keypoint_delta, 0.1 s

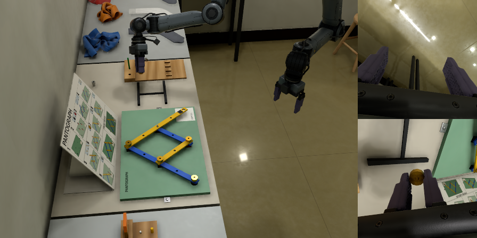R -190 1093 1546, 2 85 -53, 44 -48 -75, 24. L 442 1052 1247, 0 100 0, 65 0 -76, 94. Base. Camera 1220, 0 67 74, 100 0 0

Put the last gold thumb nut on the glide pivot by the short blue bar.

R513498479506492489495519530 L500500500 B500500500
